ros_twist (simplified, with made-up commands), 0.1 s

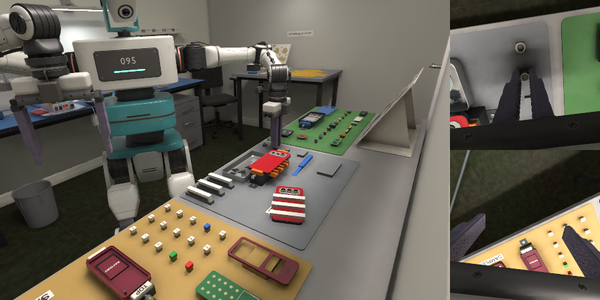R 521 -131 190, 0 0 -100, 0 100 0, 128. L 286 480 22, 0 0 -100, -59 81 0, 14. Camera 1133 40 417, -88 25 -40, 29 96 -5

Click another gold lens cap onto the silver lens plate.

right_twist: {linear: {x: 0.000, y: 0.000, z: 0.000}, angular: {x: 0.00, y: 0.00, z: 0.00}}
right_gripper: {position: 0.128}
left_twist: {linear: {x: 0.000, y: 0.000, z: 0.060}, angular: {x: 0.00, y: 0.00, z: 0.00}}
left_gripper: {position: 0.000}
